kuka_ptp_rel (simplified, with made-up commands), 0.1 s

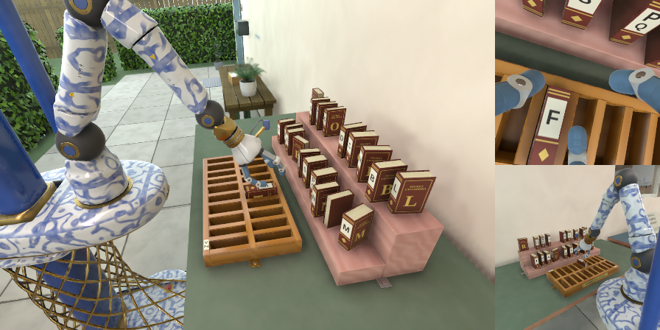R joints 9 20 4 129 5 -7 91, 559 -45 986, 62 -5 -79, -17 -98 -8, 61, tips 0 -39 146, 33 19 147, -33 19 147. Torso joints 579. Base. Camera 430 -666 1430, 8 83 -55, 99 -14 -7

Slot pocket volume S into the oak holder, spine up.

PTP_REL {A1 2.02, A2 2.87, A3 1.13, A4 1.92, A5 -3.78, A6 -12.01, A7 -0.07}
GRIP(61.4)
